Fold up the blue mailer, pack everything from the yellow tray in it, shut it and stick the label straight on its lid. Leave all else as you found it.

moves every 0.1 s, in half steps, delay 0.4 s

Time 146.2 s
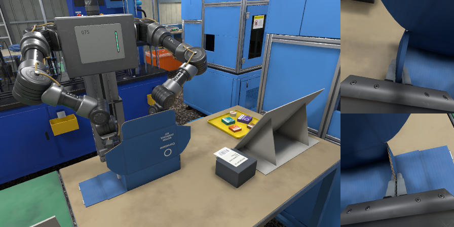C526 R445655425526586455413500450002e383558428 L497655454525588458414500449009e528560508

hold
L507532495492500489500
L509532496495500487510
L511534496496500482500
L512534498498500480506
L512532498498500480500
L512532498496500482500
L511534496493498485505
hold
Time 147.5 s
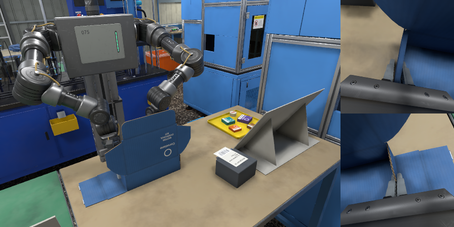C526 R445655425526586455413500450002e383558428 L497655454531588463413509451016e524561504

L509532494
hold
hold
R500506498500500500524 L504526491480498502495
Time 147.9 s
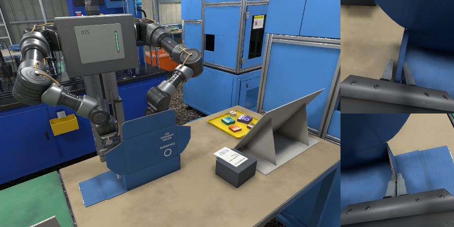C526 R445655425526586455413500450002e383558428 L498656455532588464414511450021e523561504

R498494500 L500518488476498511500
R491466514 L500518490477498509500
R481436528
R477416537
R467422531504498499540 L505520497491498494484
R456446496509498506533 Le496510501
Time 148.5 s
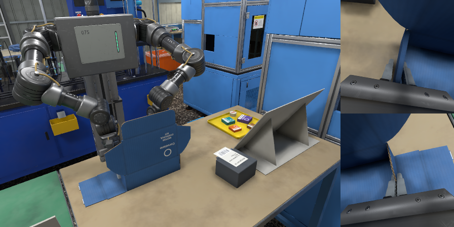C526 R445655425526586455413500450002e383558428 L497655454527588461414504449021e526561506

R445472458517500513500
R431490428524500516500e406458470
R422500414526500517500e405464476
R419508412525500515500e411474483
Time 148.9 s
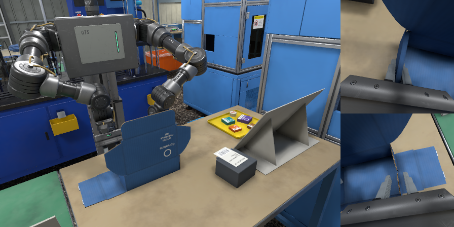C526 R441642431526585455413500450033e382550426 L496655453525587458414500449010e528561508

R420518418523500514500
R422534428516500511500
R425550440510500508500
R424566448
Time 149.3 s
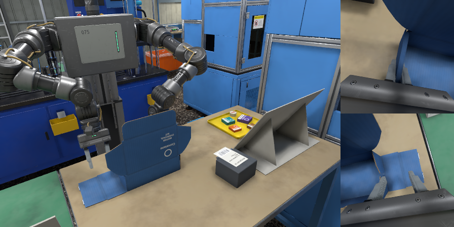C526 R427636420517593467414498450060e366542420 L497655453525587458414500448009e528560507

R432568454
R453548471
R483520487
hold
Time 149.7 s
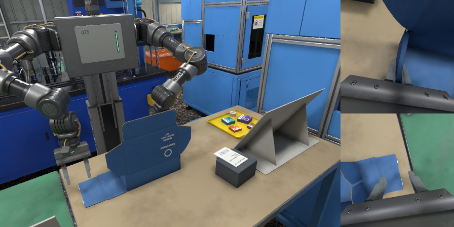C526 R410642406510597479414498449060e352543419 L497655453525587458414499448009e528560507

hold
hold
hold
R510522498 L505522497
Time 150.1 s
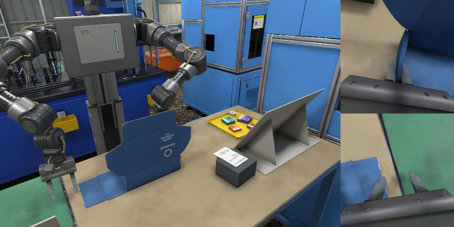C526 R400651400509597479414498449060e345547420 L497655453525587458414500448009e528560507

R516540497500498500500
R516542499
R510528498
R506516501
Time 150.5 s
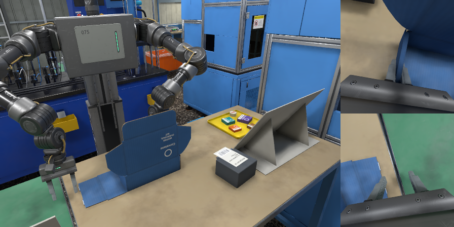C526 R400651400509597479414497450060e345548420 L497655453525587458414500448009e528560507

R506510501
hold
R508504500500500500500
R511504502
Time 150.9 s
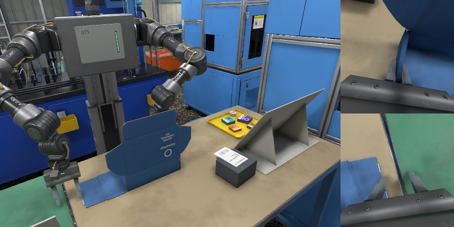C526 R403657400509597479414497449060e348552421 L497655453525587458414500448009e528560507

R513502502
R511500502
R513496504
R513490504
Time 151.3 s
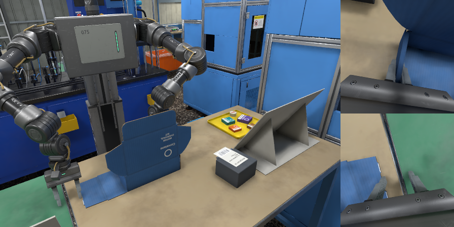C526 R403659400510597479414497449059e349553421 L497655453525587458414500448009e528560507

R515484505
R517478505e501480496
R520472506e503478495
R522468510e505478495
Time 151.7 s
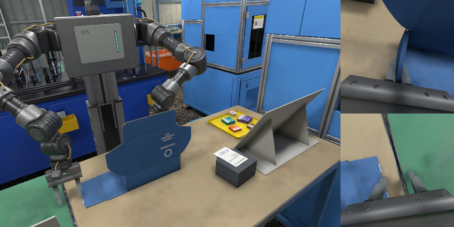C526 R403658400509597479414497449059e349553421 L497655453525587458414500448009e528560507

R525468511
R527470513
R529472515
R525484511
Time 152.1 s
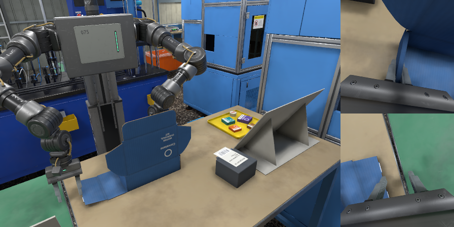C526 R404654401509597478414496449058e350549421 L497655453525587458415500448009e528560507

R518498509
hold
hold
R511506504
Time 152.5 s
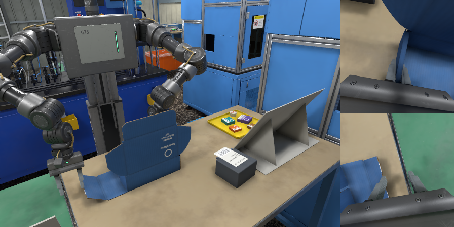C526 R407647403509597478414496449058e351545420 L497655453525587458415500448009e528560507

R506508499
R495512493
R483522485
R476536482
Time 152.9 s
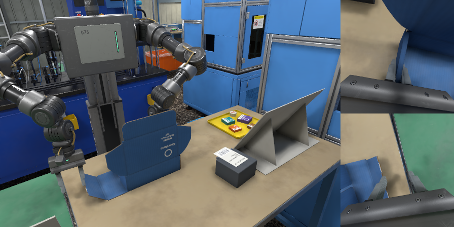C526 R408646403509597478414497449058e351545420 L497655453525587458415500448009e528560507

R478546484
R487548488
R495540493
R502526498
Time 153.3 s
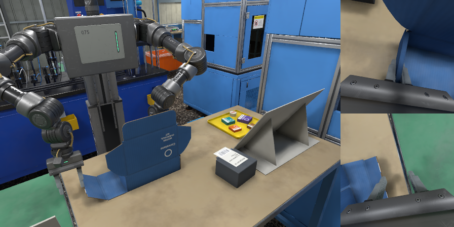C526 R406648402509597479414497449059e349546420 L497655453525587458415500448009e528560507

R509514502
R515506505
R520496508499500496500
R522482508500498488500
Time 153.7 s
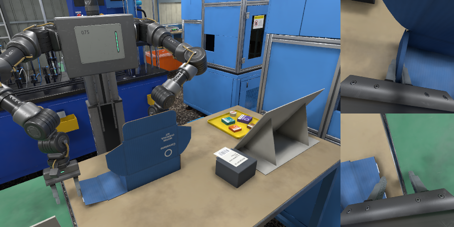C526 R402657400510597479414497449060e348551421 L497655453525587458415500448009e528560507

R526472507502494477500
R532470508503490465500
R538470507502488459500
R542470506501484455500e429502512 L505522497
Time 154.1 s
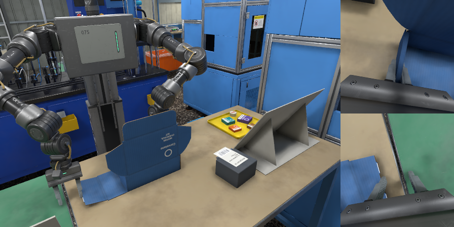C526 R404658401510597479414498449058e349552421 L497655453525587458415500448009e528560507

R546462507496486460500
R546452507488490470500
R551446512486496480500
R558446517
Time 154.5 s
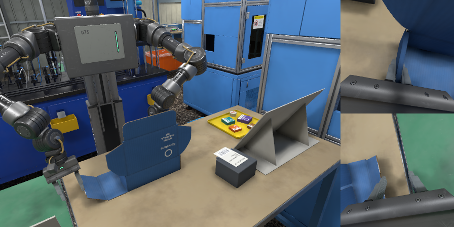C526 R408652402530593480418515445059e337551422 L497655453526587458415500448009e528560507

R564454522
R569462529 L503522495
R570474535
R573484537
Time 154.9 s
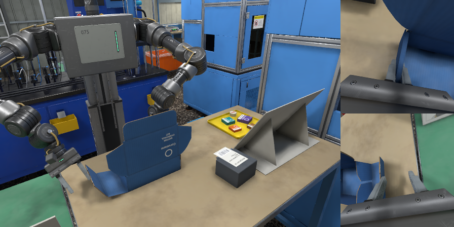C526 R416643404551583477427528438059e328551424 L497655454526587458415500447009e528560507

R573500538e570504492
R573510537e575508495
R568518535
R559522531
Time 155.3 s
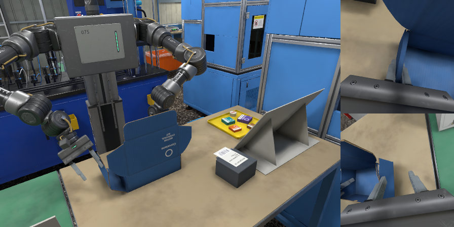C526 R428634410553582477428529437059e336548421 L497655454526587459415500447009e527560507

R549530533
R538538537
R527538535497502507500
R518532521493508514500
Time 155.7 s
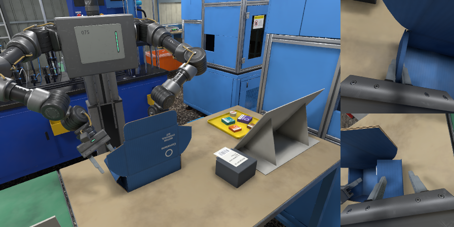C526 R440634417553582477428529437059e350550421 L497655454526587459415500447009e527560507

R513526505488512521493
R507528495485516525500
R500532488483518528483
R495540487485518525500
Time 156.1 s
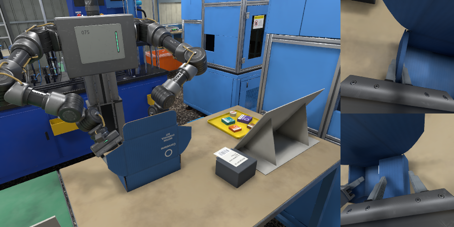C526 R449640425552582476427528438060e359555422 L497655453525587458415500448009e528560507

R496542491489512518490
R491538487494506511487
R492524489499502504490
R487516488502500500490
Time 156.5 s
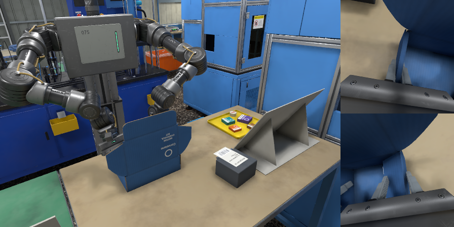C526 R450645425535586463418510444043e374557425 L497655453525587458415500448009e528560507

R487510488502500500490
R490508490500500502490
R496506493500500502491
R496504493500500502492
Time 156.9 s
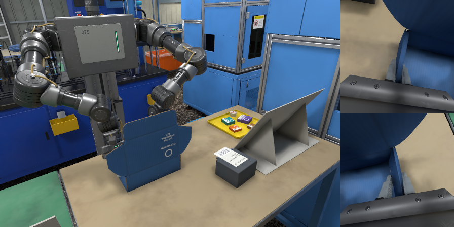C526 R448651424526586456414500448025e381560429 L497655454525587458415500448009e528560507

R499504494500500500494
R501504496500500502494
R501504496500500502495
R501502496500500502495
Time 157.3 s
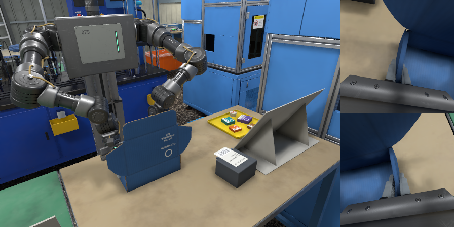C526 R447651423526586457415500448012e379560428 L497655453525587458415500448009e528560507

hold
hold
hold
hold
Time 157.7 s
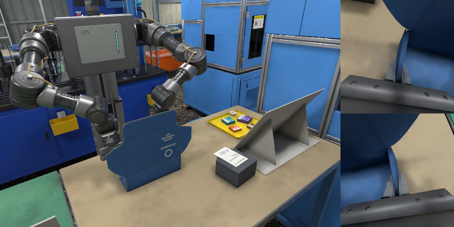C526 R447652423526586457415500448009e378561428 L497655453525587458415500448009e528560507

hold
hold
hold
R503504495502500500509
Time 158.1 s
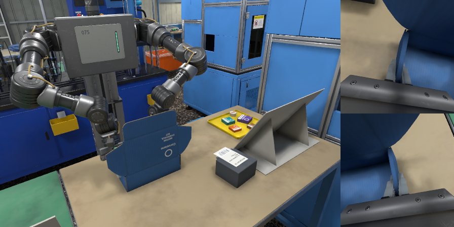C526 R447652423526586457414500448008e379560428 L497655453525587458415500448009e528560507

hold
R503506495
R505512495500500500500
R505520495
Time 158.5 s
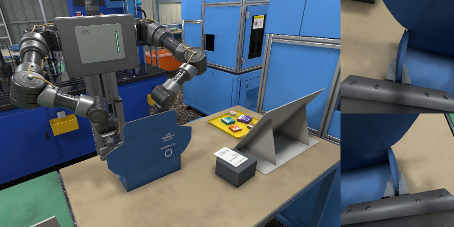C526 R447652423526586457414500448008e379560428 L497655453525587458415500448009e528560507

R505528495
R505532497
R504534497e505512507
R504534497500500500504
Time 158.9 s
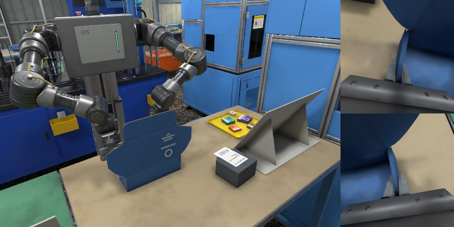C526 R447652423526587457415500448009e379561428 L497655453525587458415500448009e528560507

R503532495495498503500
R501530494491498506490
R498530492490498510500
R498530492488500513510
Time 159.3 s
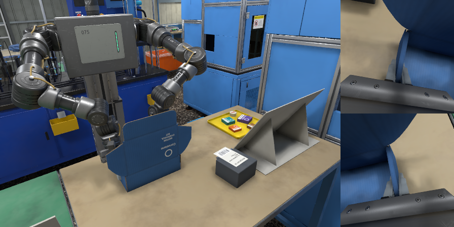C526 R447654422525587457414500449009e379562429 L497655453525587458415500448009e528560507

R496532491487500515506
R496532491486500513510
hold
hold
